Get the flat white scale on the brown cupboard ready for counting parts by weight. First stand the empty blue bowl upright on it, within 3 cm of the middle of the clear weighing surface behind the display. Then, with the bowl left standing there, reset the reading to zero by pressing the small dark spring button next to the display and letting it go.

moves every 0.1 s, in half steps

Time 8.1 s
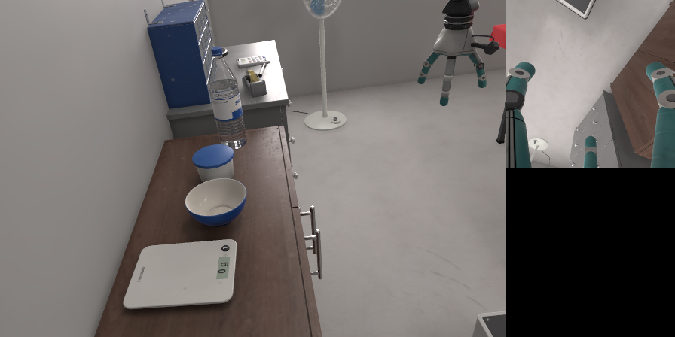C533 R613607484500600499400500499142t500418647i571541647m429541647e632545467

hold
R488500493503500505500t500504500i497498500m503498500
R470498486509500511500t500507500i494497500m506497500
R443496474516498518500t500510500i492495500m508495500
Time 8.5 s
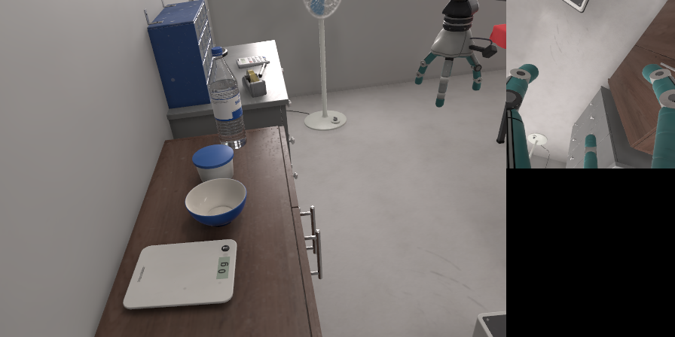C533 R608606483494600504400494499137t500424647i566538647m434538647e631545465

R420492463521498525500t500510500i491495500m509495500
R403486455519498530500t500509500i491495500m509495500
R393482452519498533500t500507500i491495500m509495500
R388478450513500532500t500505500i491495500m509495500
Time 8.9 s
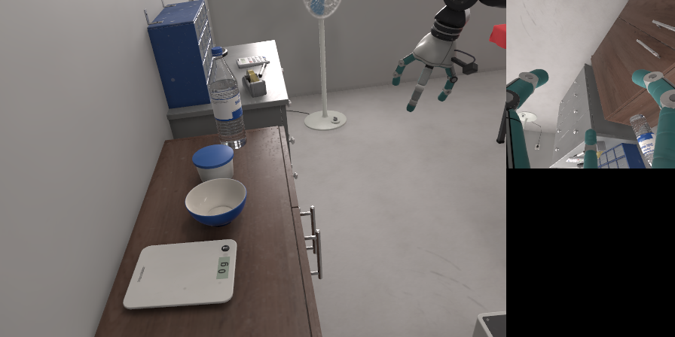C533 R590604475476596517403476496115t500434647i556533647m444533647e625545450

R388478450509500530500t500505500i491495500m509495500
R386480452504500526500t500506500i491495500m509495500
R386484452500502522500t500507500i491494500m509494500
R384488453495502518500t500508500i490494500m510494500
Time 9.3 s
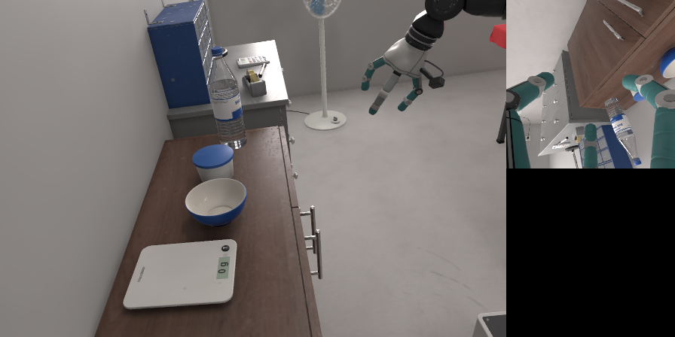C533 R562599462458588520410458496090t500443647i544525647m456525647e613545440

R384490453492502514500t500508500i490494500m510494500
R384492453493504512500t500508500i490494500m510494500
R386494452492504510500t500508500i490494500m510494500
R384492453490504511500t500508500i491495500m509495500
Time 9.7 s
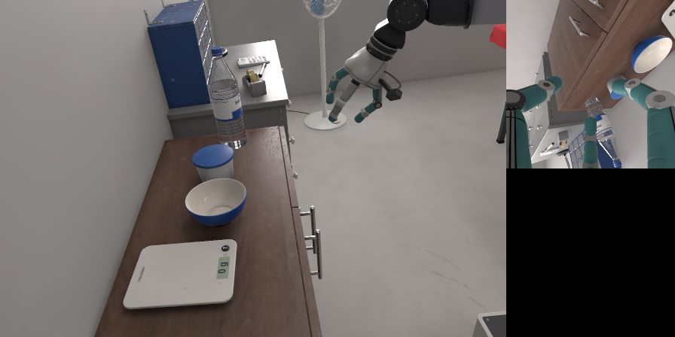C533 R539598453452586517413451500068t500452647i534519647m466519647e593545434

R384490453491506513500t500509500i495497500m505497500
R386488452491506513500t500510500i496498500m504498500
R386486452491506515500t500511500
R393486454491506515500t500505499i493496498m507496498
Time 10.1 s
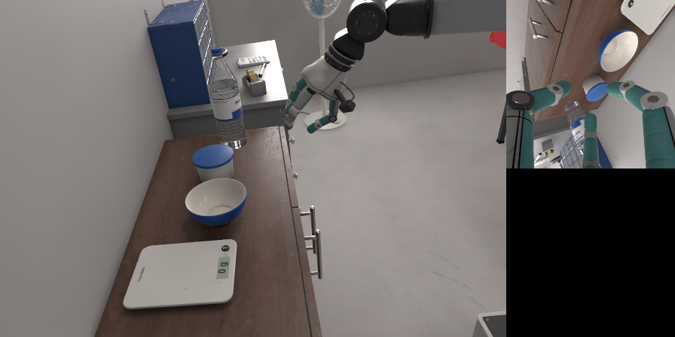C533 R511595441444582514419443509050t500465647i527516647m472516647e573545428

R403486460492506514500t500514495i482490492m518490492
R422486467494504513500t500503500i501501500m499501500
R444488476495502510500t500500501
R470492486497502507500
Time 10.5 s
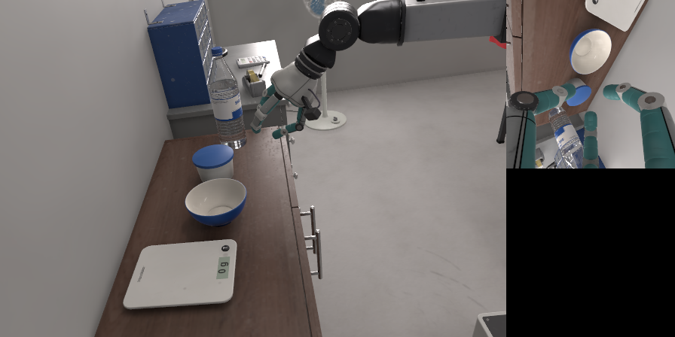C533 R497593435438578512423437514040t500470646i523513646m477513645e559545423

R490496495
hold
hold
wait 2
R500504500
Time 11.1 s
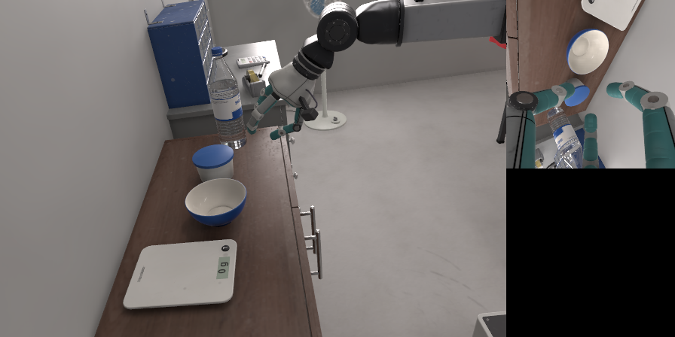C533 R495593434438577513424436514047t500469647i527516647m473516647e559545422

R500512500e499512503
R500524500e501524502
R500538500e499536503
R500548500e497544502
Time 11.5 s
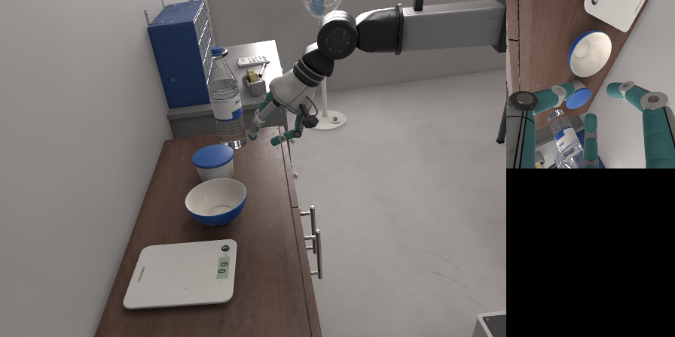C533 R495596434438577513424436514047t500469647i527516647m473516647e558550422

R500558500e493546504
R500556500e495544503
R500554500499500503500e497544502
R501550502e501544502
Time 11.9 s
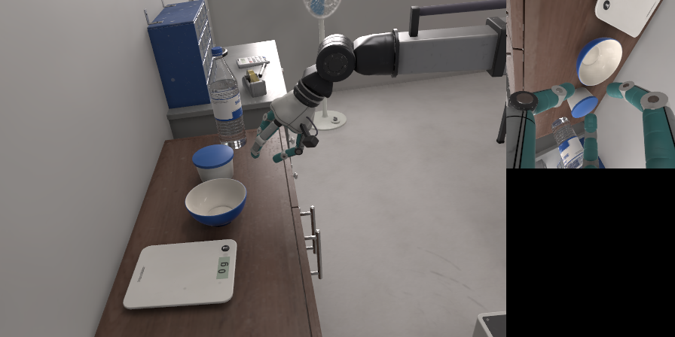C533 R495608434439578512423438515047t500469647i527516647m473516647e558560423

R501552502e498544501
R500550500e500544500
R500552500e499544498
R502552499e499544498
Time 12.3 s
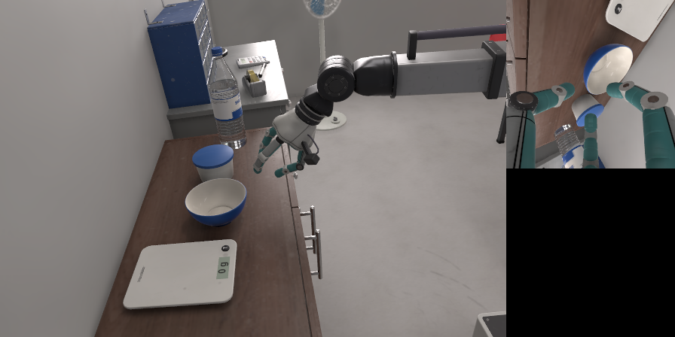C533 R495618434439578512423438515047t500469647i527516647m473516647e558570423

R502550499e500544500
R500550500e500544500
R500552500e498544501
R500548500e500544500
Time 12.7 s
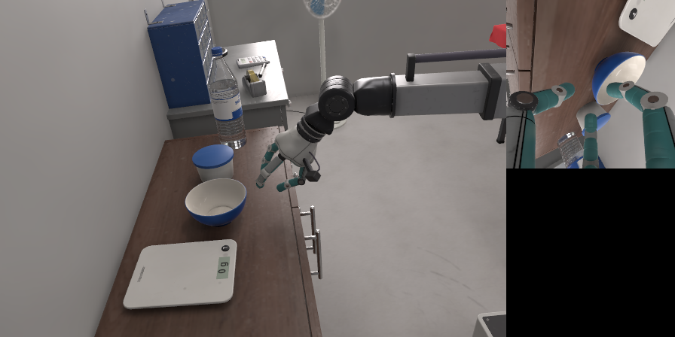C533 R495627434439578512423438515047t500469647i527516647m473516647e558580423

R500540500e506544498
R500526500e506530498
hold
hold
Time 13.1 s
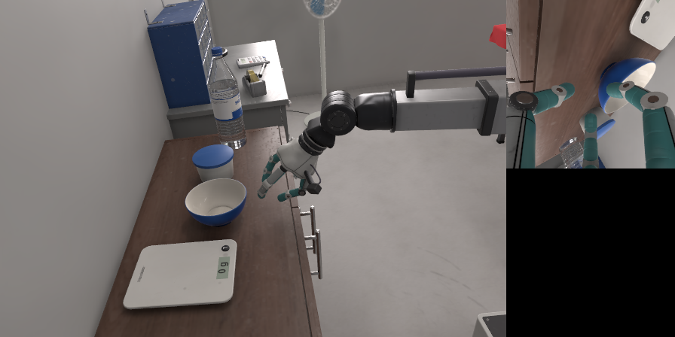C533 R495634434438577512424436515047t500468647i527516647m473516647e558587423

hold
hold
R484500501t500502500i498499500m502499500
R465500501t500505500i496497500m504497500
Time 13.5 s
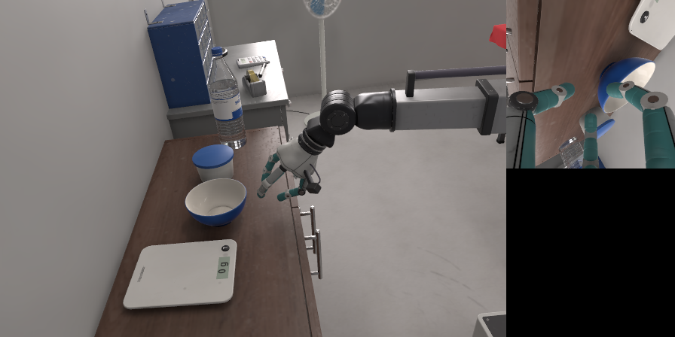C533 R495634434438577512424436515047t500469647i527516647m473516647e557586423

R446502501i496497500m504497500
R440504503501498497500t500505500i496497500m504497500
R444512502499498491500t500505500i495498500m505498500
R456518502498500485500t500505500i495498500m505498500
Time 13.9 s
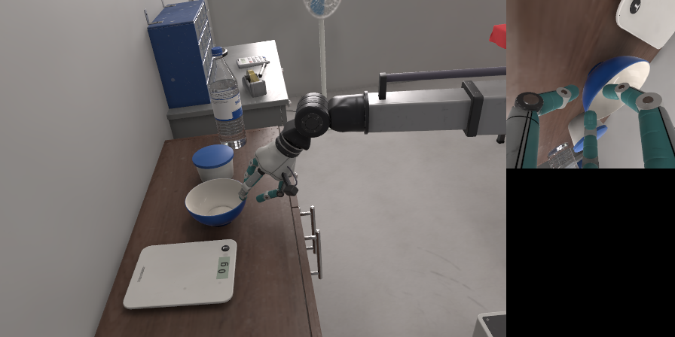C533 R482635435440579511422439514034t500475647i522513647m478513647e544586424

R471520502496500483500t500505500i495498500m505498500
R481518503498500485500t500505500i495497500m505497500
R488516503497500488500t500505500i496497500m504497500
R492514503497500488500t500499500i495497500m505497500
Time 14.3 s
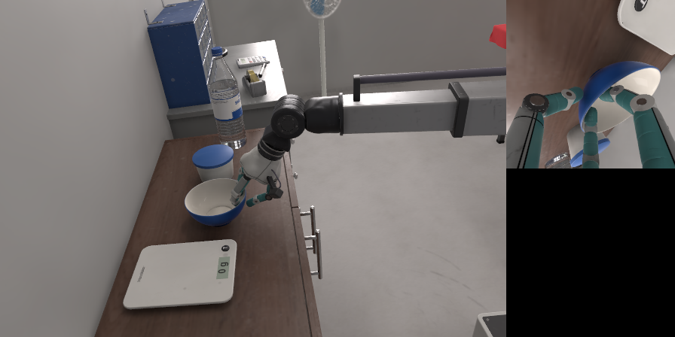C533 R478639435449586510416449516022t500481647i516510647m484510647e534587425

R492512503498500489500t500498500i495497500m505497500
R494508502499500491500i495497500m504496500
R496504500497500492500i495497500m504496500
R498504501498500494500i495497500m505496500
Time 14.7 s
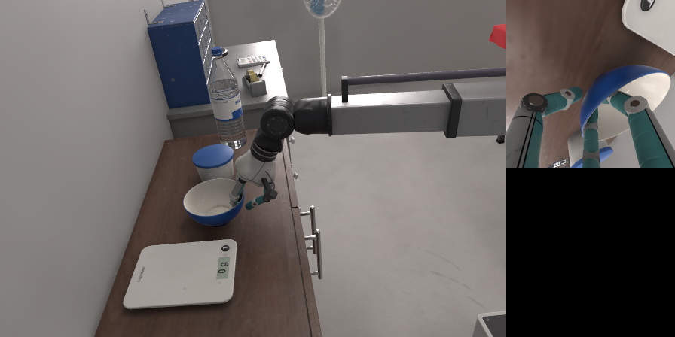C533 R476642435456589508412455516016t500479647i511507647m489508647e529587426

Ri495497500m505496500
R500500500i495497499m505496499
Rt500501500i498498499m502497499
Rt500513495i484490489m516490489
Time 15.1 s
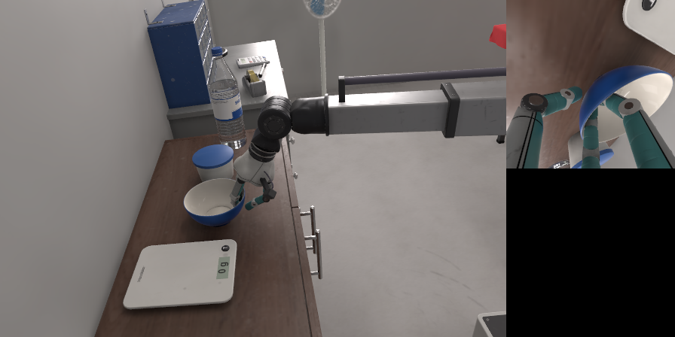C533 R476642436457590508412456516009t500479647i507504647m493505647e528587427

Rt500525487i472484476m528483476
Rt500530481i465481465m535480464
Rt500527482i467483467m534481466
Rt500526484i467483468
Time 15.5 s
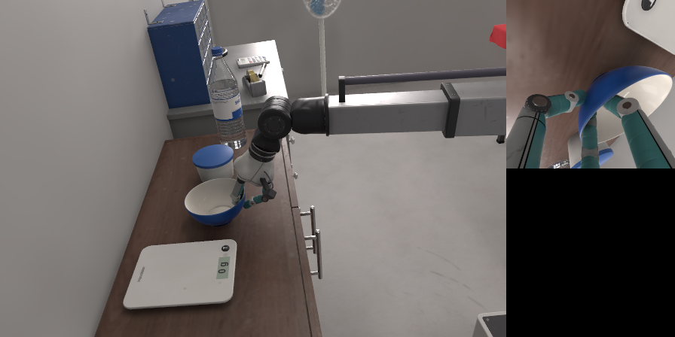C533 R476642436456590508412456516000t500486644i504500644m495501645e528587427

Rt500525484m533483468
hold
Ri467484468
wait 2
R500498500499500503500
R500492500500500507500
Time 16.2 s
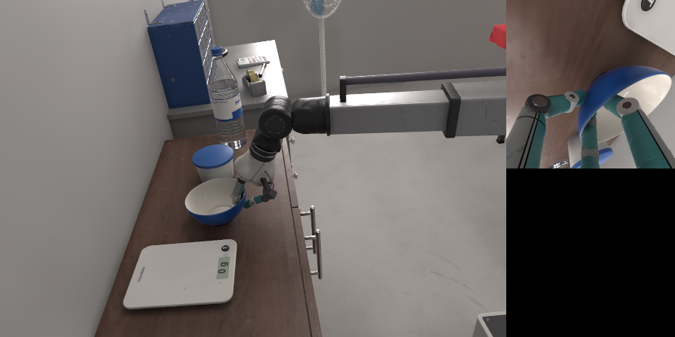C533 R476642435455589508412455516000t500486644i505500644m495501645e529587426

R502488499503500512500
R502482496504500517500i466484468m534484468
R501474487505500523500
R497468476504498526500
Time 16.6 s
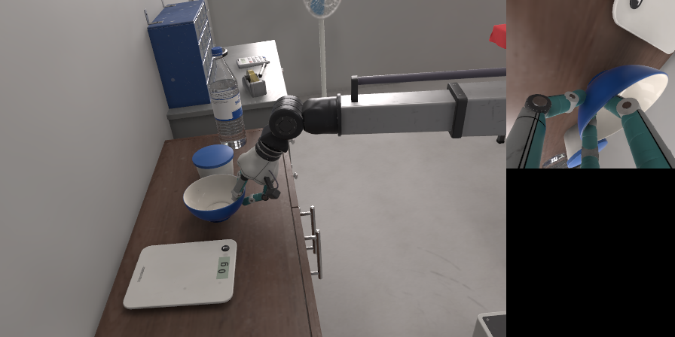C533 R476639435447584510417446515000t500486644i504500644m495501645e535587424

R487468454502488522500i466484467
R476474437502478518500
R468484431502472511500
R464494433500470504500
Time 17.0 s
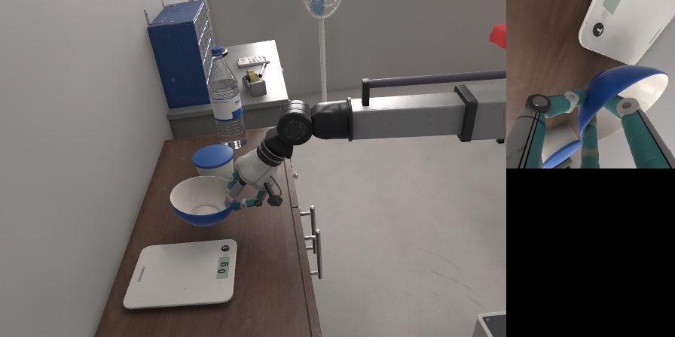C533 R471633422435576503424435503000t500486644i504500644m495501645e536586417

R461498439499468503500
R460500440498468501500m534485469
R456502438499468498500i466485467
R454502439501470497500
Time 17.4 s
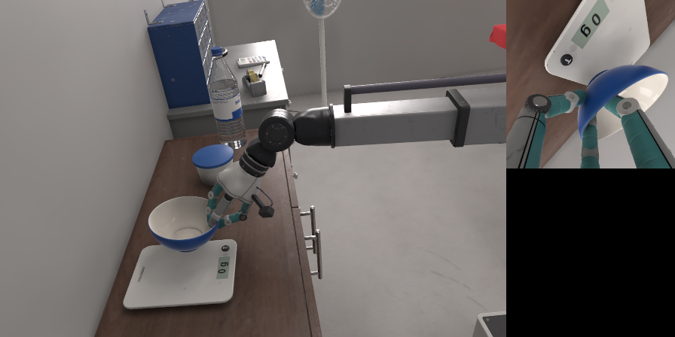C533 R463633410436576490425435488000t500486644i504500644m495501645e526586414

R461504446502478496500
R468506457501486494500
R479506471501494494500i466485466
R490506485501498494500
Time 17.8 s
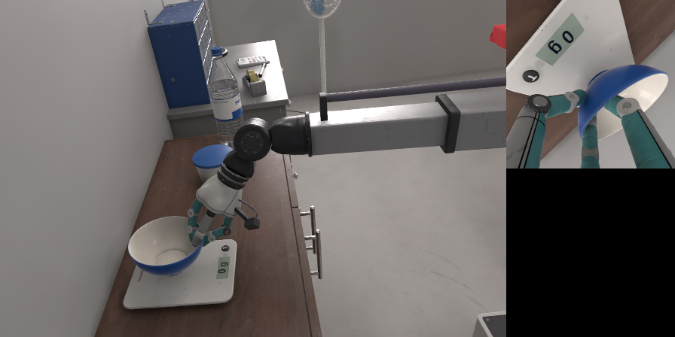C533 R455635399441579482425438476000t500486644i504500644m495502645e516586408

R500504496
Ri465485466
hold
hold
hold
